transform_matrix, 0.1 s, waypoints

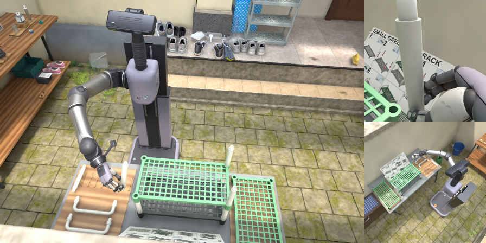R 682 27 278, 2 61 -79, 96 22 19, 17, tips 13 25 104, 20 54 105, 5 53 105, -8 36 47. Base. Camera 1149 294 1196, -67 -4 -74, -8 100 2
matrix: -0.295 0.955 0.021 0.682 0.763 0.222 0.606 0.027 0.575 0.195 -0.795 0.278; gripper: 0.017; thumb: 0.013 0.025 0.104; index: 0.020 0.054 0.105; middle: 0.005 0.053 0.105; ring: -0.008 0.036 0.047
base: 0.000 0.000 0.000

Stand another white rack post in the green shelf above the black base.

matrix: -0.085 0.996 0.028 0.692 0.697 0.039 0.716 0.066 0.712 0.080 -0.697 0.305; gripper: 0.002; thumb: 0.014 0.032 0.102; index: 0.019 0.050 0.104; middle: 0.005 0.049 0.104; ring: -0.008 0.035 0.048
base: 0.000 0.000 -0.001
